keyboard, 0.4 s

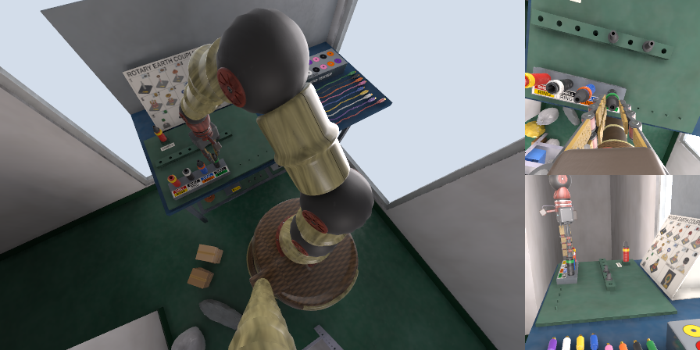R -209 737 431, -2 100 3, 71 -1 71, 26. Camera 1737, 0 91 42, 100 0 0

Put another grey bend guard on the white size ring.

> r28 w4 z5
